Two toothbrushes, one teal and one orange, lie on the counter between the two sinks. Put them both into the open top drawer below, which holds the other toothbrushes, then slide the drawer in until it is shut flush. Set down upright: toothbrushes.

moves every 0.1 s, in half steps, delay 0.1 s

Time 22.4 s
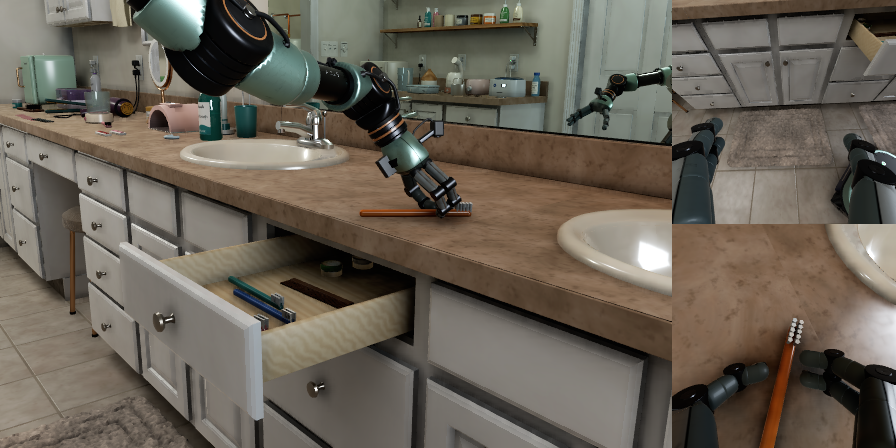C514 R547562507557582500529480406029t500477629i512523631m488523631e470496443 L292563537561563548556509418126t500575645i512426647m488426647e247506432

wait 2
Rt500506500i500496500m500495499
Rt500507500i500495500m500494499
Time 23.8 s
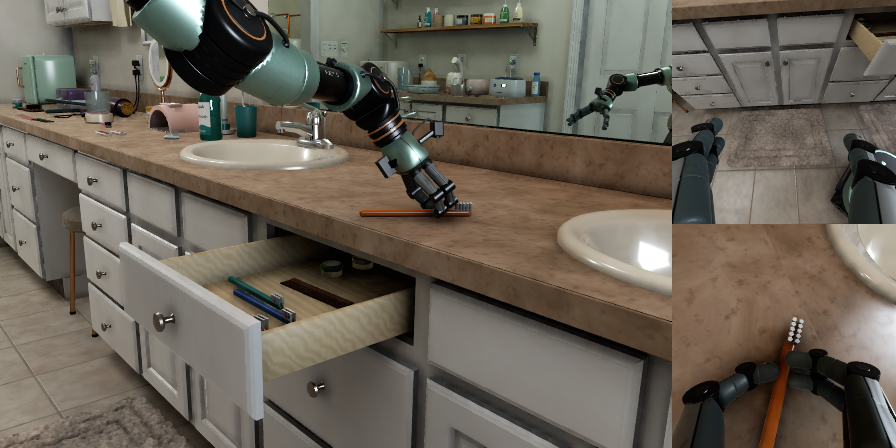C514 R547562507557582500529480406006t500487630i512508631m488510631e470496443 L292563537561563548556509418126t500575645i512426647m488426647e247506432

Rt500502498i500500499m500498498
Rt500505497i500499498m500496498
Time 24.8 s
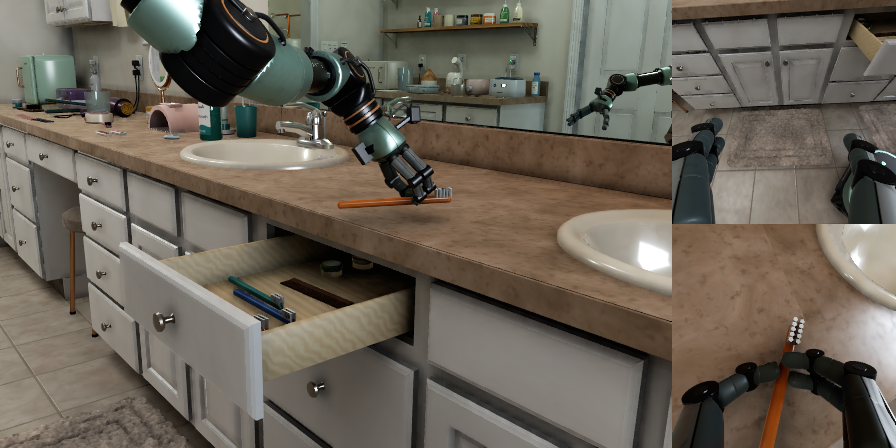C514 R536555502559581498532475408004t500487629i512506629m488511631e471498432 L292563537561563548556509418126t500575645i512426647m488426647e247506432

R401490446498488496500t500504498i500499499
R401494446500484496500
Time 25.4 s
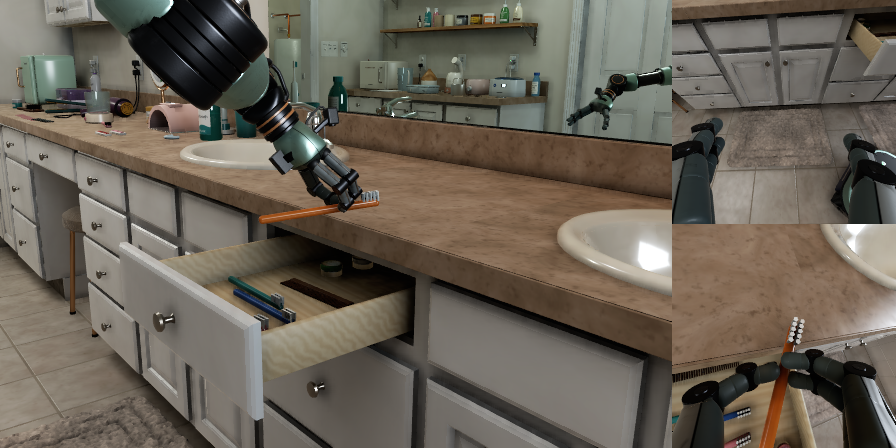C514 R506555485563577508544473415004t500487629i512505629m488511631e472497404 L292563537561563548556509418126t500575645i512426647m488426647e247506432

R440570473502476504500t500504498i500499500m500494497
R466590493500474508500t500503499i500501501m500495498
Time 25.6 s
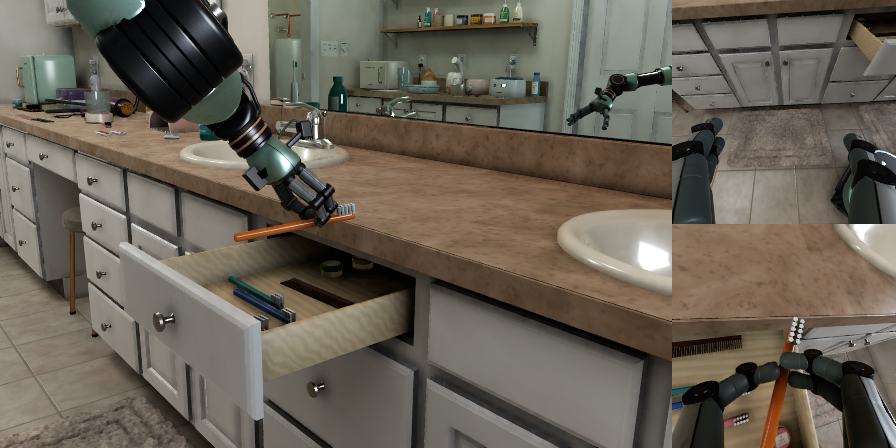C514 R498561482562577513551473418003t500487629i512504629m488511631e467499397 L292563537561563548556509418126t500575645i512426647m488426647e247506432

R488602506500472512500t500502499i500502501
R508600522500470512500t500503499m500495497
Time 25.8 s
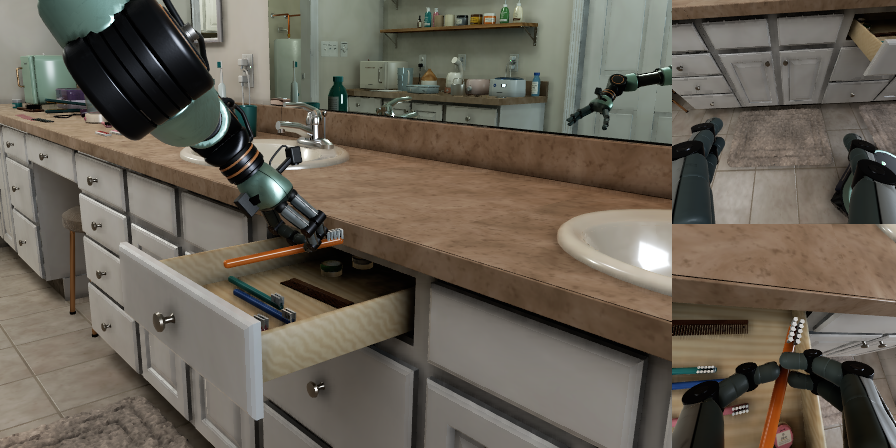C514 R495571482558579519559475423003t500487630i512504629m488511631e461503394 L292563537561563548556509418126t500575645i512426647m488426647e247506432

R520598530502470510500i500501500
R525588532502472508500t500504498m500494497
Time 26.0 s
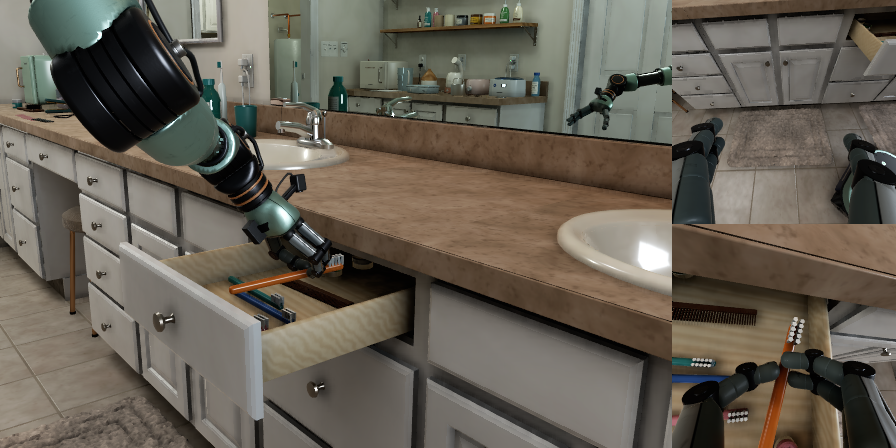C514 R496582485553581525568477430004t500487630i512505629m488510631e458506395 L292563537561563548556509418126t500575645i512426647m488426647e247506432

R524574528502474506500i500499499
R518558520502482502500t500505497m500494496
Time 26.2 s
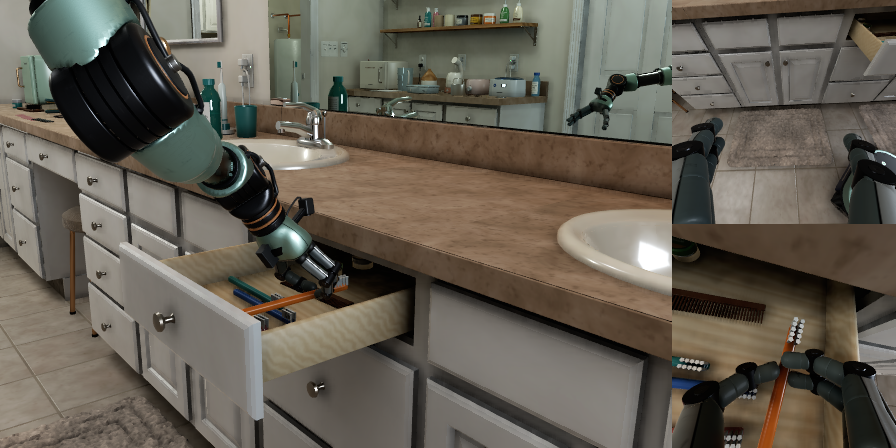C514 R498591488548582530575480437004t500487630i512506629m488510631e456509399 L292563537561563548556509418126t500575645i512426647m488426647e247506432

R508540510500490502500i500498499m500493496
R502520504t500506497
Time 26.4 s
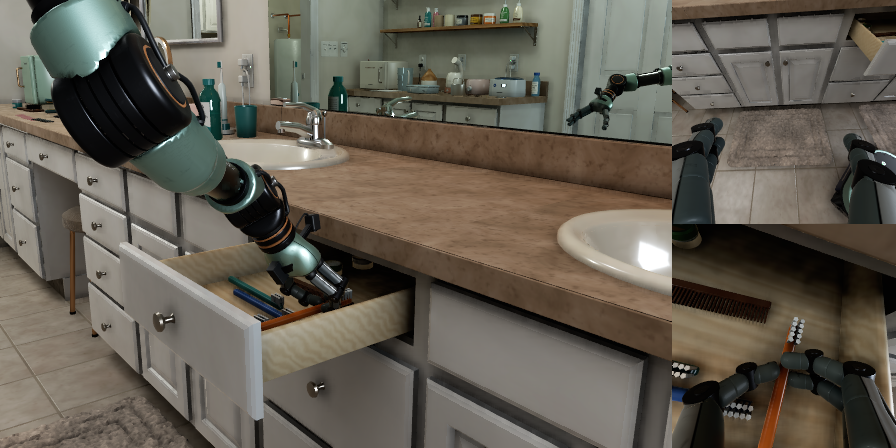C514 R500597490546582533578480441003t500487630i512505629m488511631e454511402 L292563537561563548556509418126t500575645i512426647m488426647e247506432

Rt500505497i500499500
Rt500503499i500501501m500494497
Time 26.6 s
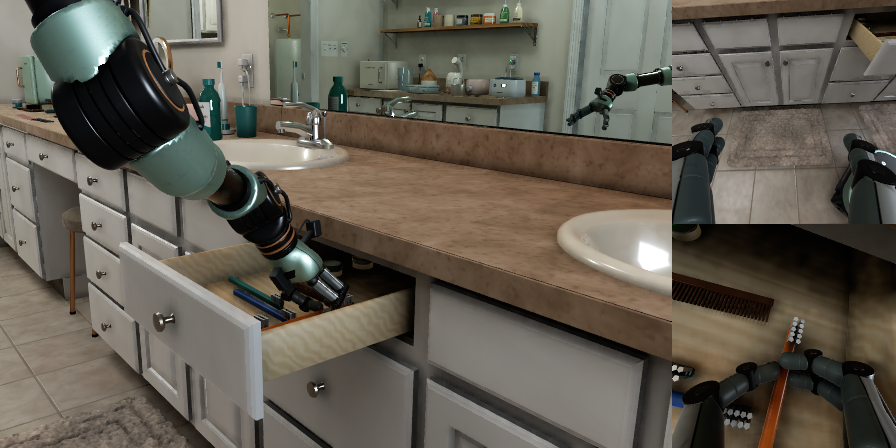C514 R500598491545583533579481442003t500487630i512504628m488511631e453511404 L292563537561563548556508418126t500575645i512426647m488426647e247506432

Rt500502499m500495497
R502500498
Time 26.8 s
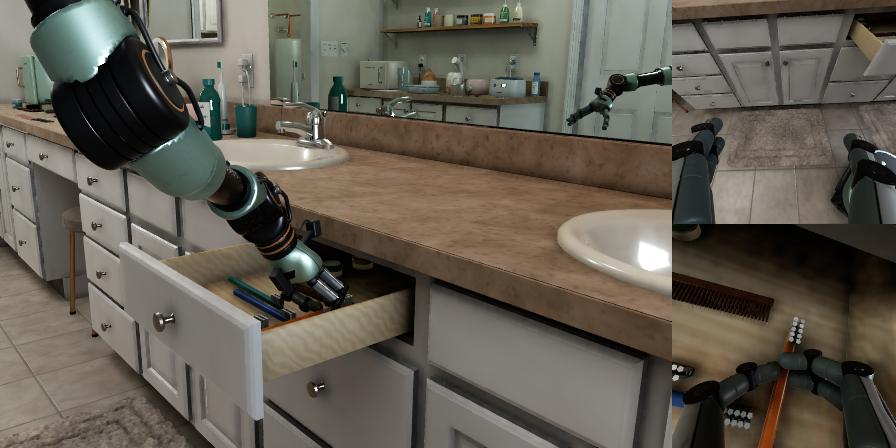C514 R500598490545583533579481442003t500487630i512504629m488511631e453511404 L292563537561563548556509418126t500575645i512426647m488426647e247506432

R502504498502502500500
R502508498502504500500
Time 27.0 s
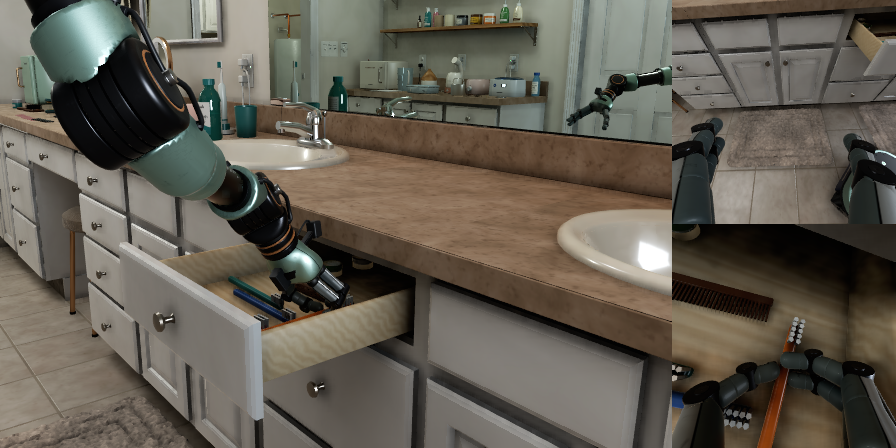C514 R500599490545583533579481442003t500487630i512505629m488511631e453511404 L292563537561563548556509418126t500575645i512426647m488426647e247506432

R502510496502504498500
R502508498
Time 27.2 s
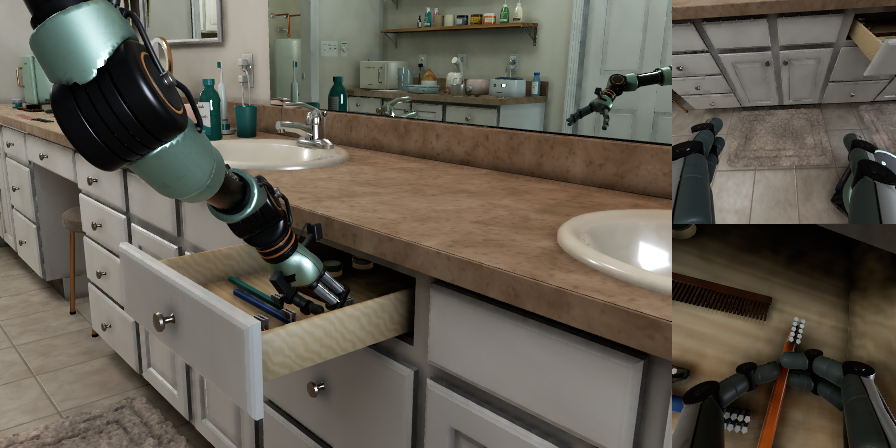C514 R500600490545583533578481441003t500487630i512505629m488511631e453512405 L292563537561563548556509418126t500575645i512426647m488426647e247506432

R502506498500502500500
hold
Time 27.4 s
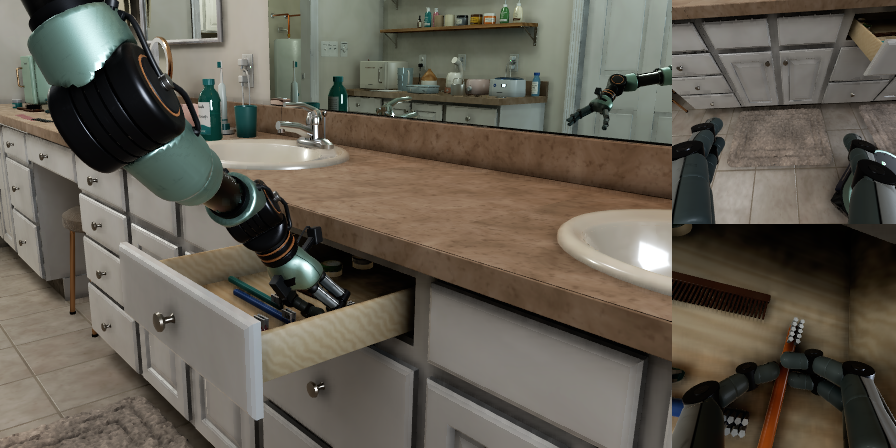C514 R501601490546582533578481440003t500487630i512505629m488510631e452512405 L292563537561563548556509418126t500575645i512426647m488426647e247506432

R500502498
hold
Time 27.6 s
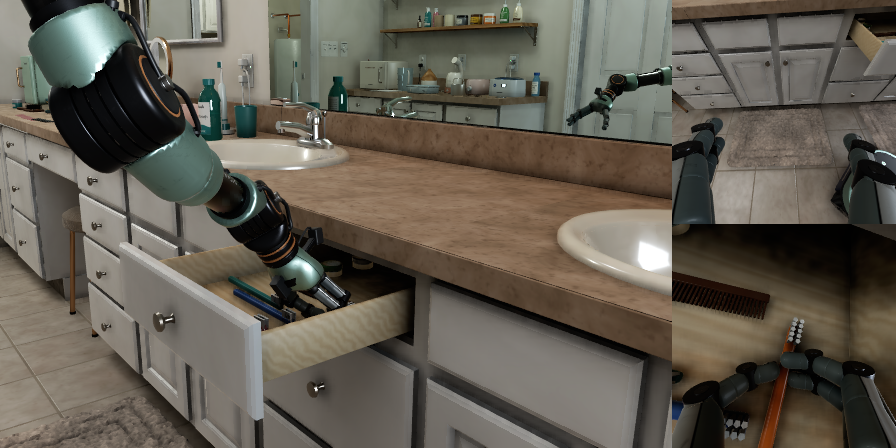C514 R501601490546582533577481440003t500487630i512505629m488510631e452513406 L292563537561563548556509418126t500575645i512426647m488426647e247506432

hold
Rm500496498
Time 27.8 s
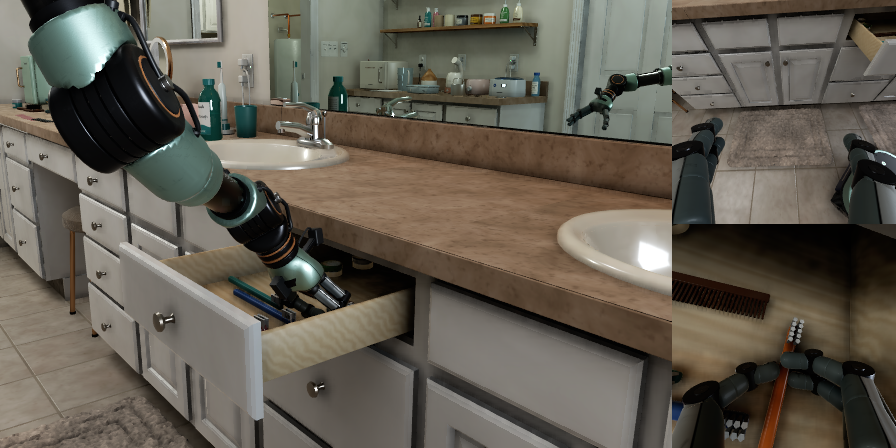C514 R501601490546582533577481440003t500487630i512505629m488510631e452513406 L292563537561563548556509418126t500575645i512426647m488426647e247506432

R500498498t500501499m500499499
Rt500499500i500501500m500501500
Rt500497500i500503500m500502500
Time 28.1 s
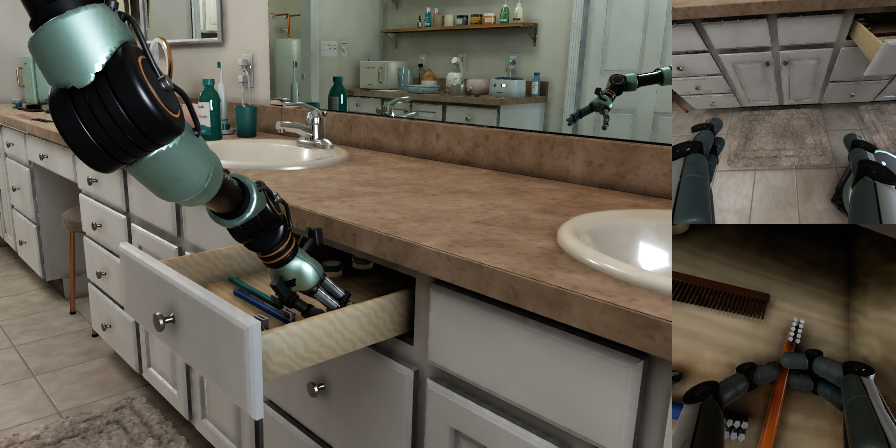C514 R501601490546582533577481440004t500487630i512505629m488511631e452513406 L292563537561563548556509418126t500575645i512426647m488426647e247506432

Rt500496500i500504500m500504500
Rt500495500i500505500m500505500
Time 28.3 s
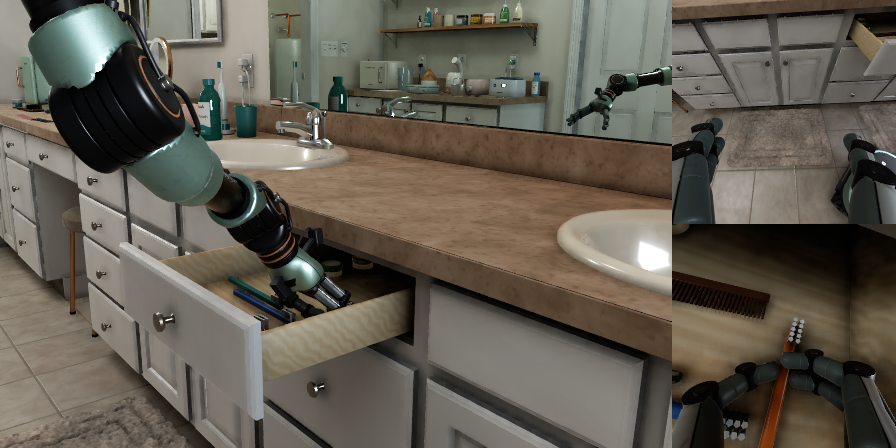C514 R501601490546583533577481440006t500486630i512506629m488512631e452513406 L292563537561563548556508418126t500575645i512426647m488426647e247506432

Rt500495500i500510501m500506500
Rt500497500i500509501
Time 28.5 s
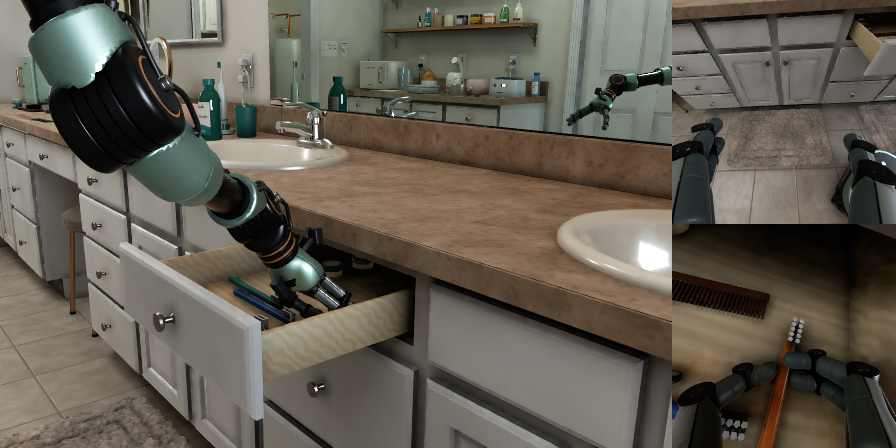C514 R501601490546582533577481440011t500483630i512508629m488514631e452513406 L292563537561563548556508418126t500575645i512426647m488426647e247506432

hold
hold
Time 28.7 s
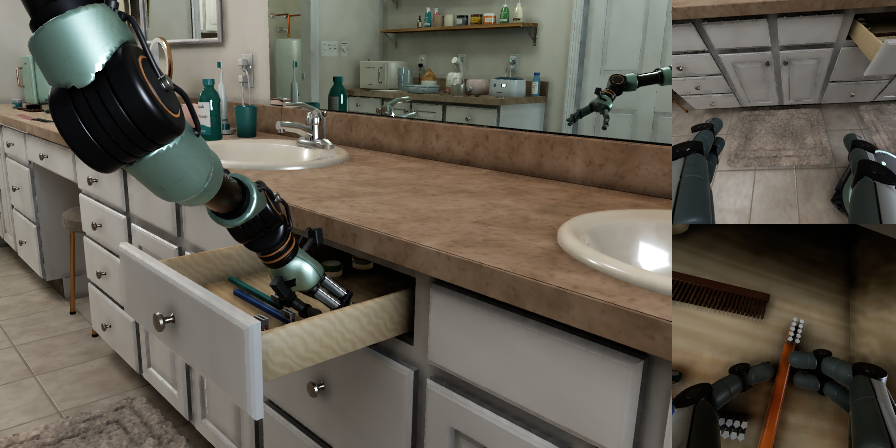C514 R501601490546582533577481440018t500481630i512514630m488517631e452513406 L292563537561563548556509418126t500575645i512426647m488426647e247506432

Ri500502500
hold
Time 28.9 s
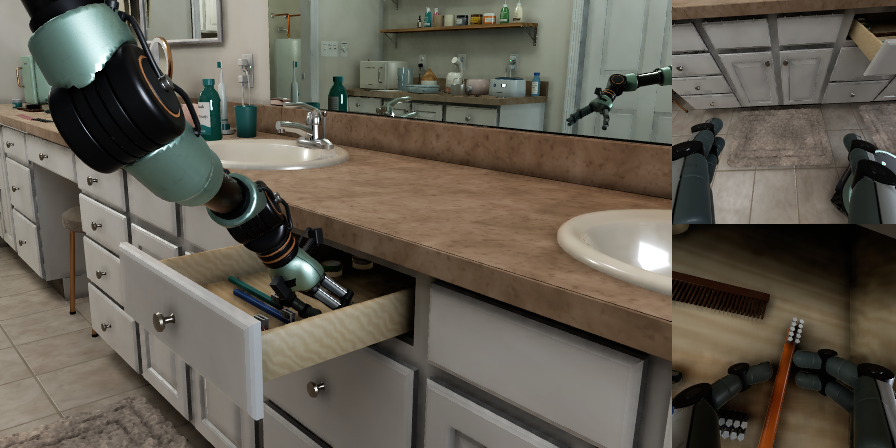C514 R501601490546582533577481440020t500480630i512517630m488518631e452513406 L292563537561563548556509418126t500575645i512426647m488426647e247506432

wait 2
R498478498t500496499i500505500m500504499
R492456494500498500500
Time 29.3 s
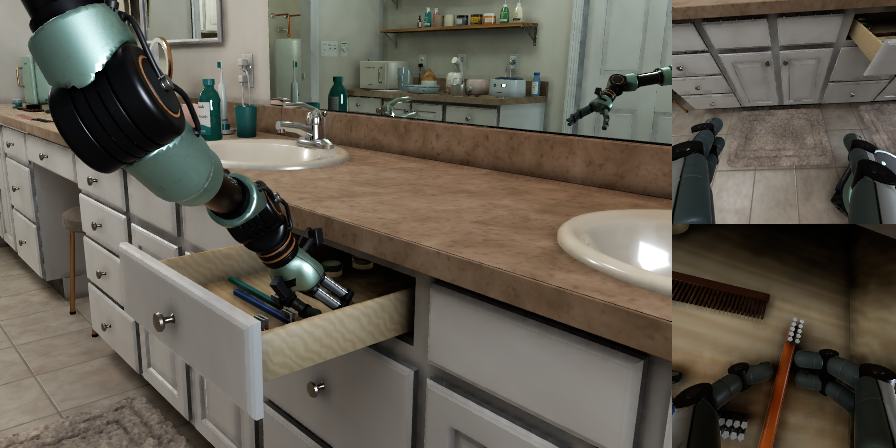C514 R501601490546582533577481440021t500480630i512518630m488518631e452513406 L292563537561563548556509418126t500575645i512426647m488426647e247506432

R474438486498492500500m500504500
R452432477494488500500
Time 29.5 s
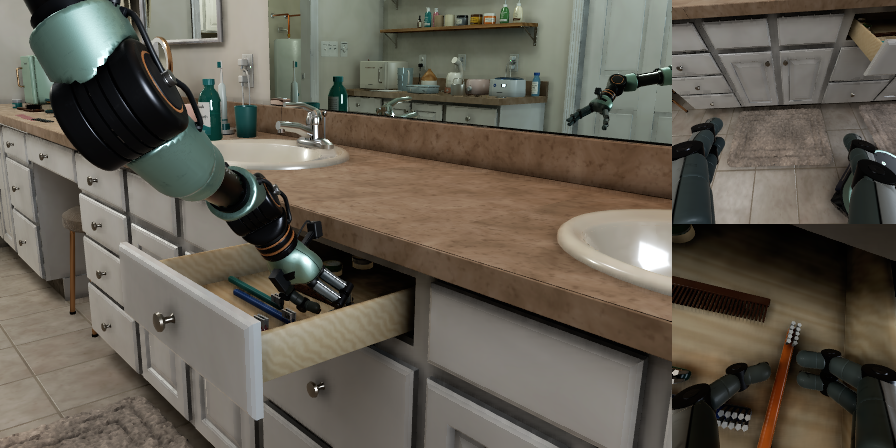C514 R500597490546582533578481440026t500478629i512521630m488521630e454511403 L292563537561563548556508418126t500575645i512426647m488426647e247506432

R432430469494482498500
R421434461492480496500
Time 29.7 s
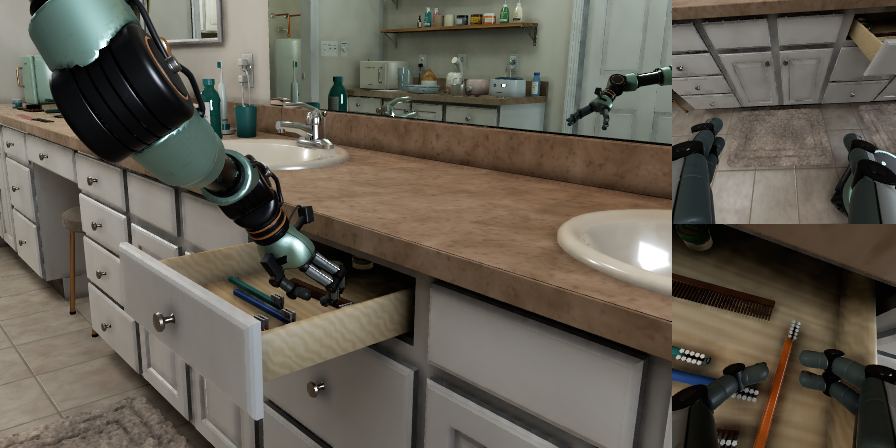C514 R496590488545583533580479444029t500477629i512523630m488522631e456508397 L292563537561563548556509418126t500575645i512426647m488426647e247506432

R415442451492478494500
R417448449494476492500
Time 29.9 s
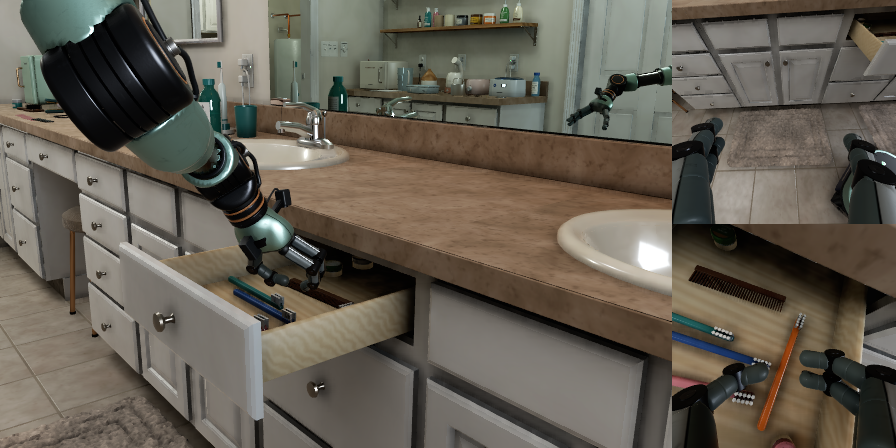C514 R487583484543583534584477450029t500476629i512523630m488522631e457504390 L292563537561563548556509418126t500575645i512426647m488426647e247506432

R415452447494476492500
R413456445492476492500
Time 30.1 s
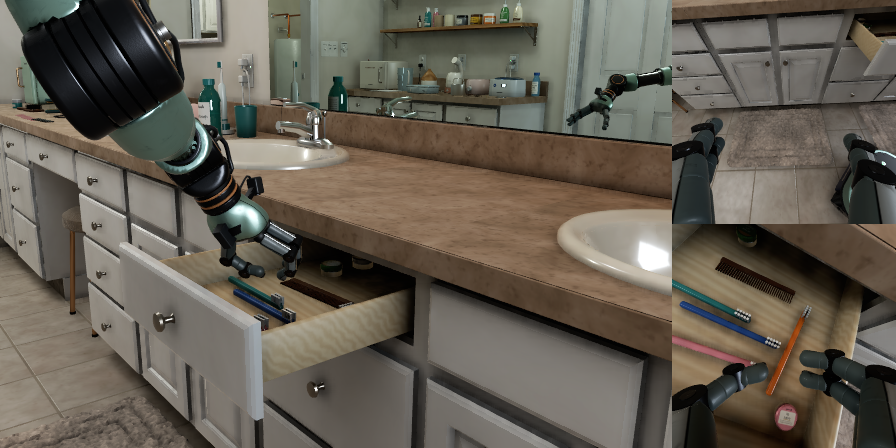C514 R479578479543583536587473458029t500476629i512523630m488522631e456501383 L292563537561563548556508418126t500575645i512426647m488426647e247506432

R411468445490474490500
R411484443490474488500
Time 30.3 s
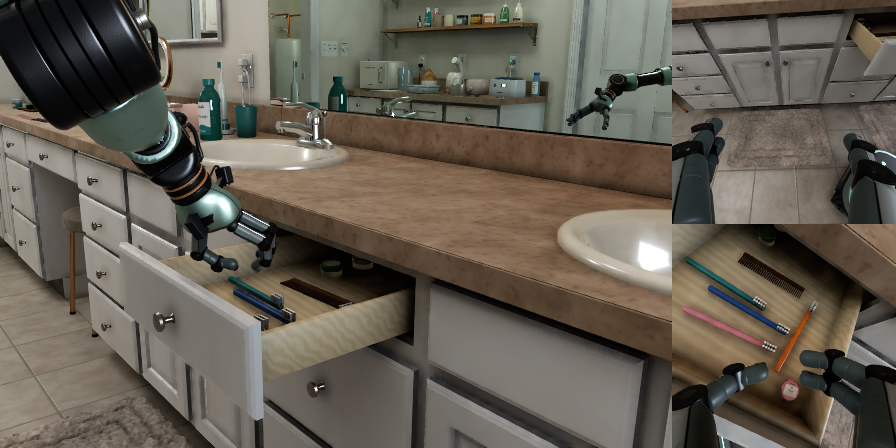C514 R469573473542583537589470467029t500476629i512523630m488523631e453499377 L292563537561563548556509418126t500575645i512426647m488426647e247506432

R413506443490474484500
R415528445488474482500
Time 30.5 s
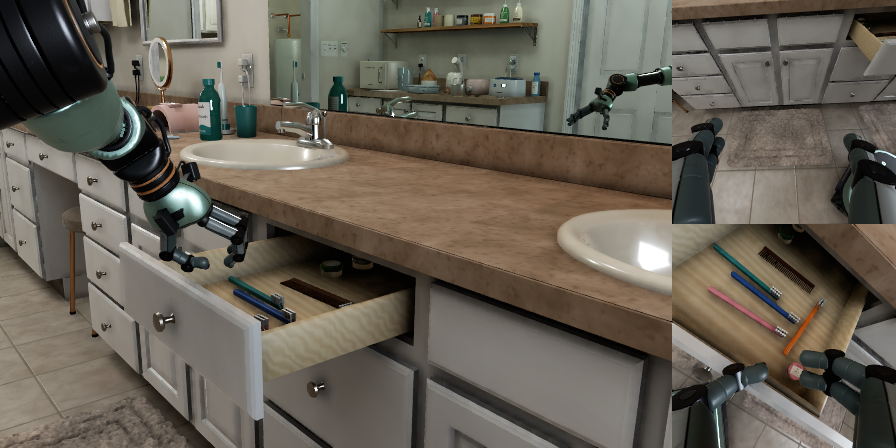C514 R460571468542582538591465476029t500476629i512523630m488523631e443499370 L292563537561563548556509418126t500575645i512426647m488426647e247506432

R425554453486474482500
R437574463484472482500
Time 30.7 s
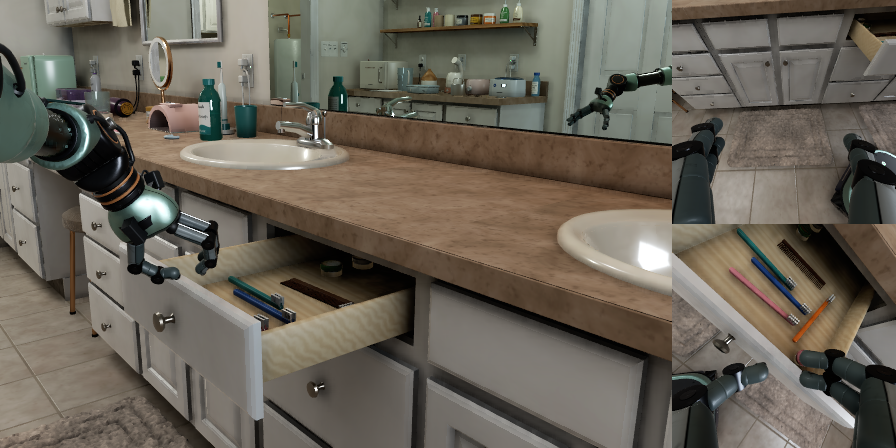C514 R451574462544581539590458487029t500476629i512523630m488523631e425501364 L292563537561563548556509418126t500575645i512426647m488426647e247506432

R456592479480470484500
R476598496480472486500
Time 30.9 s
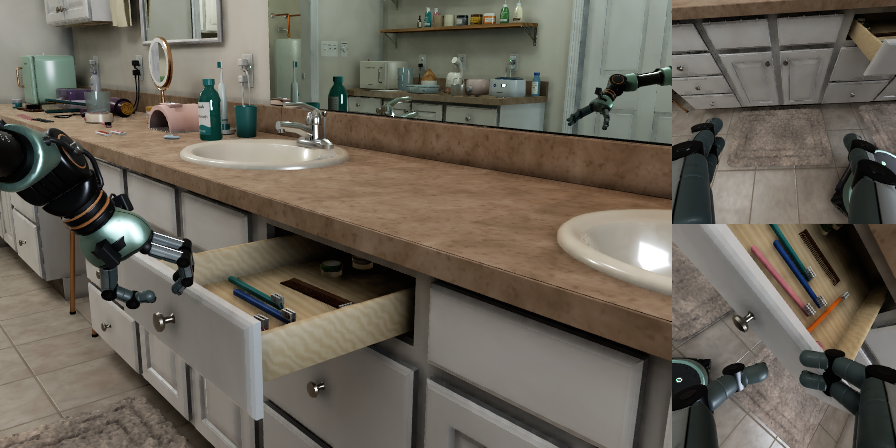C514 R445581458545581538588452498029t500476629i512523630m488523631e411501364 L292563537561563548557509418126t500575645i512426647m488426647e247506432

R496586508486480490500
R508566510490488494500
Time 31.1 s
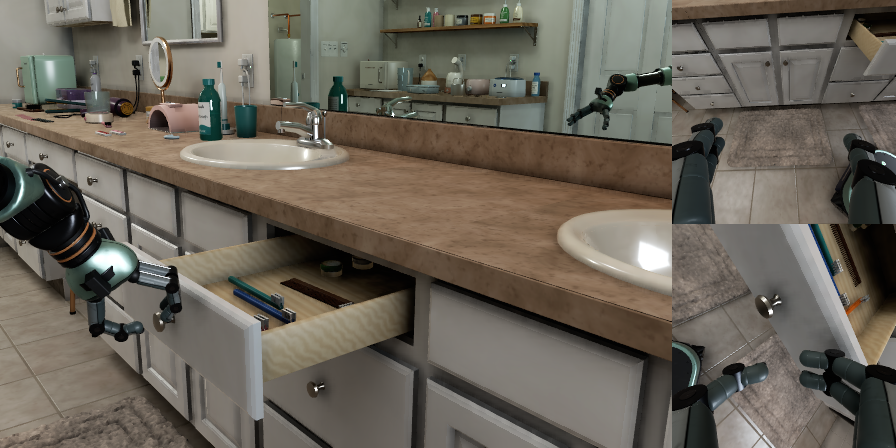C514 R441591457546581537584447511029t500476629i512523630m488523631e406504368 L292563537561563548556509418126t500575645i512426647m488426647e247506432

R510538508
R506512502
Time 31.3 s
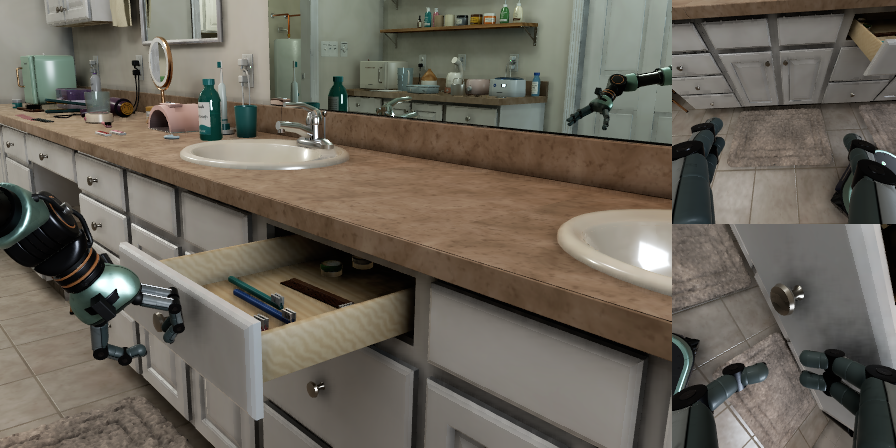C514 R442599458546581536582445517029t500476629i512523630m488523631e406507372 L292563537561563548556509418126t500575645i512426647m488426647e247506432

hold
hold
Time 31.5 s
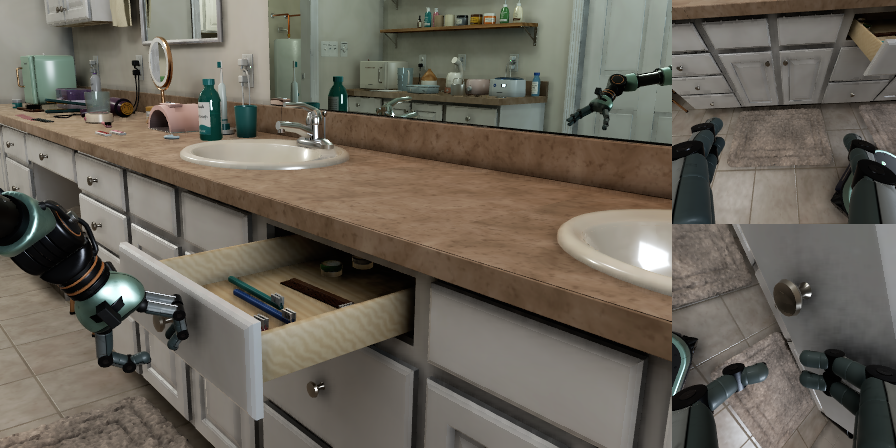C514 R443601459546581535582446518029t500476629i512523630m488523631e407508373 L292563537561563548556509418126t500575645i512426647m488426647e247506432

R508498506500498500500
R516498514498498498500
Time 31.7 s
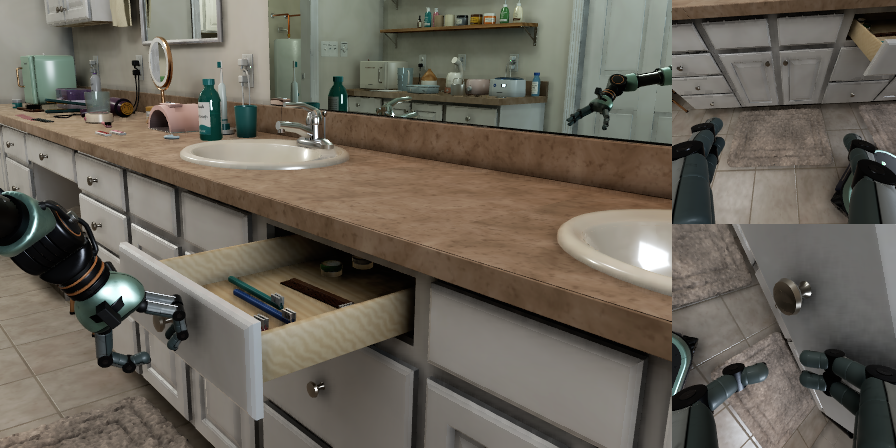C514 R443601459546581535582446518029t500476629i512523630m488523631e407508373 L292563537561563548556509418126t500575645i512426647m488426647e247506432

R522500518500496498500
R524500520500494498500
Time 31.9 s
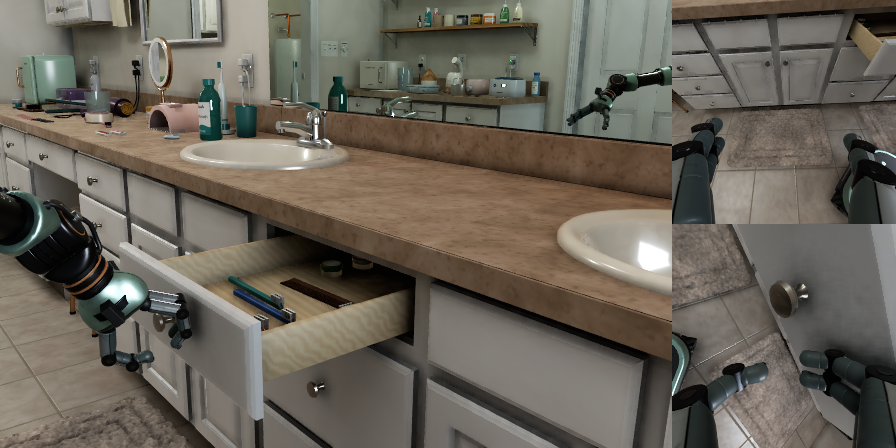C514 R444600460546581535582445519029t500476629i512523630m488523631e409509374 L292563537561563548556509418126t500575645i512426647m488426647e247506432

R536500527502492498500i500501501
R549500537502492498500
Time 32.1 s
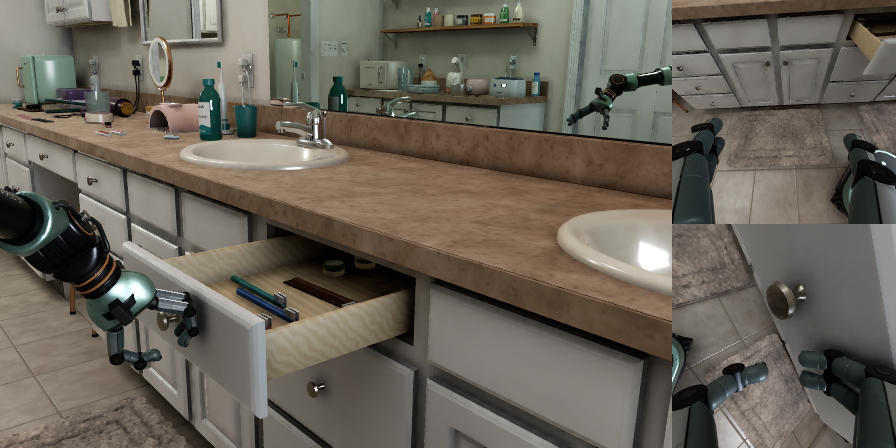C514 R446601462546581536581444520029t500476629i512522630m488523631e411510375 L292563537561563548556509418126t500575645i512426647m488426647e247506432

R563500549502490498500
R573500555500490496500i500503502
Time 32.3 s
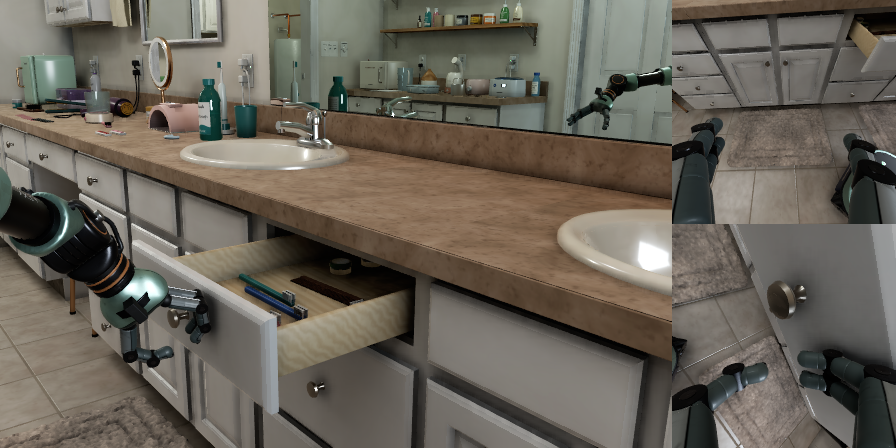C514 R451601465546580538580443522028t500476629i512521630m488523631e416511376 L292563537561563548556509418126t500575645i512426647m488426647e247506432

R577500559500490496500
R575498559498492498500
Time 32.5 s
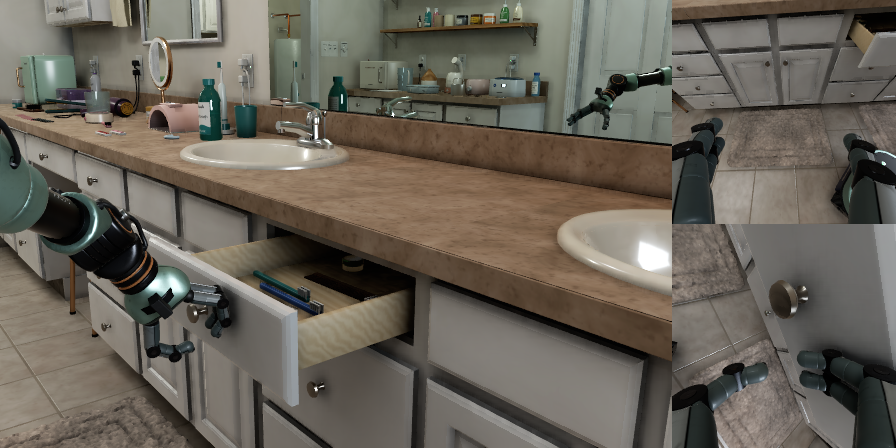C514 R458601470546579540578442524028t500476629i512520630m488523631e423512380 L292563537561563548556509418126t500575645i512426647m488426647e247506432

R575498559i500503502
R577498561
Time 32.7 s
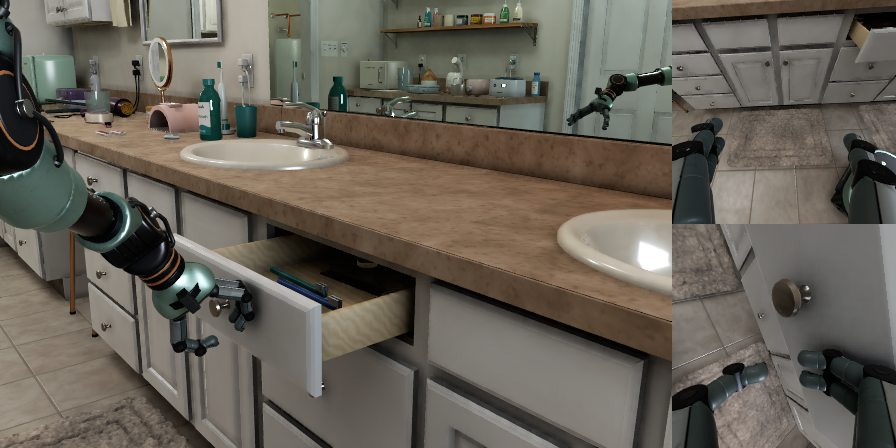C514 R465601476546579541577442527028t500476629i512521630m488523631e429514384 L292563537561563548556509418126t500575645i512426647m488426647e247506432

R577500561i500504502
R575500559500502502500i500504501
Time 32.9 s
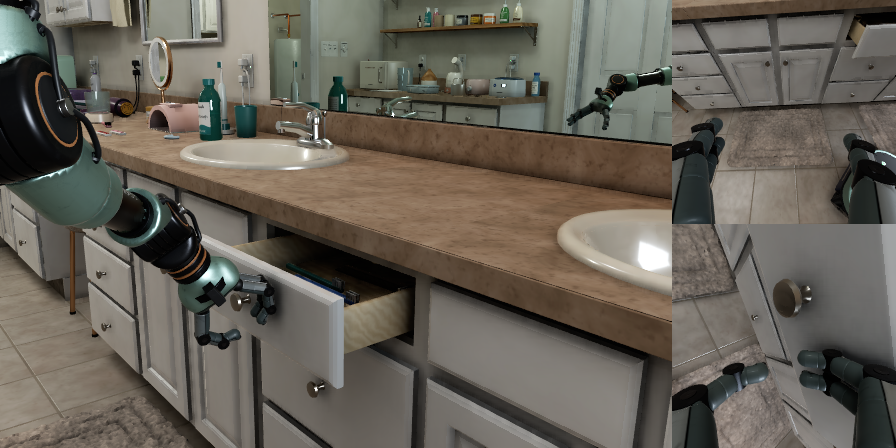C514 R473601482546579541576442527029t500476629i512521631m488523631e435515390 L292563537561563548556509418126t500575645i512426647m488426647e247506432

R573498557500504504500
R571498553498506506500
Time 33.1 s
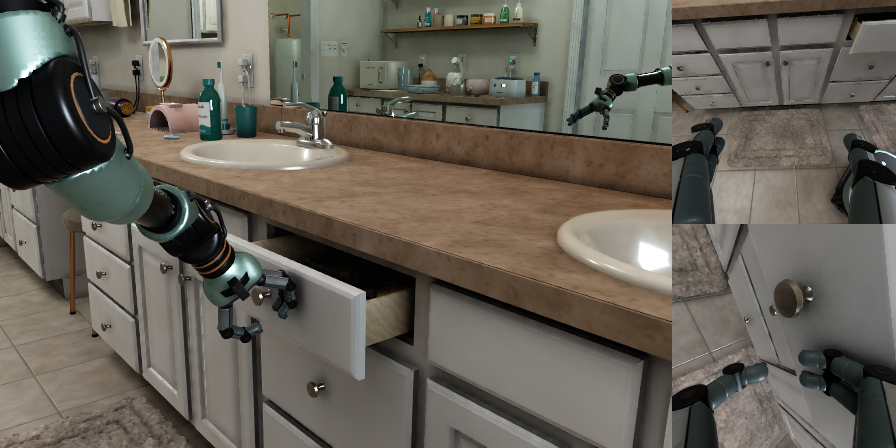C514 R480601488546579541577442527029t500476629i512522631m488523631e440515396 L292563537561563548556509418126t500575645i512426647m488426647e247506432

R563500549498508506500
R553500541500510506500
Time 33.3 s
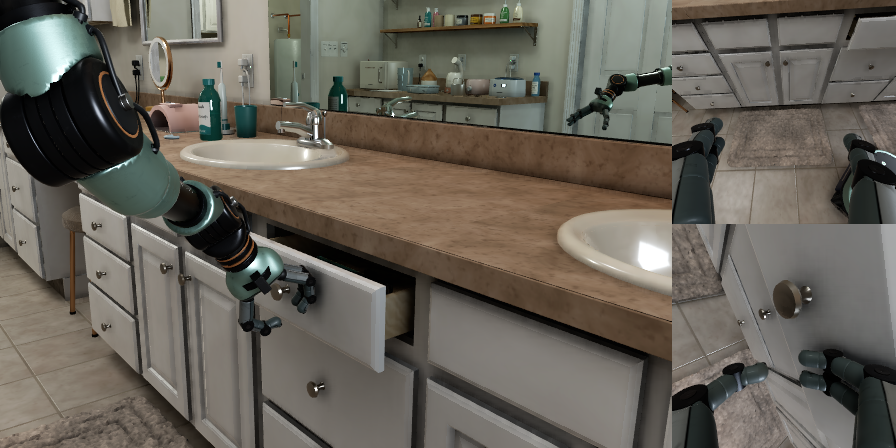C514 R487601493545580540578443526029t500476629i512522631m488523631e444515403 L292563537561563548556509418126t500575645i512426647m488426647e247506432

R545500533500508504500
R536498525500506502500i500503500
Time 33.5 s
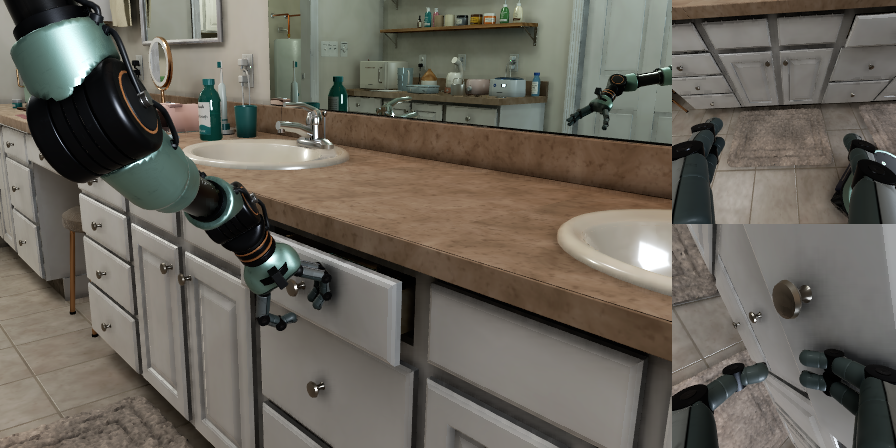C514 R493601498545581538580445523029t500476629i512523631m488523631e447516409 L292563537561563548556509418126t500575645i512426647m488426647e247506432

R526498518500506500500
R516498512
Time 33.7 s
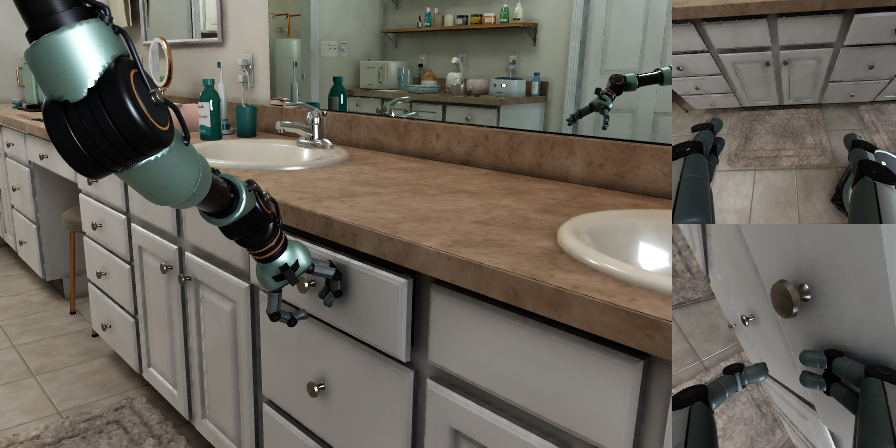C514 R497601500545581537581445521029t500476629i512523631m488523631e448515413 L292563537561563548556508418126t500575645i512426647m488426647e247506432

R508498506
hold
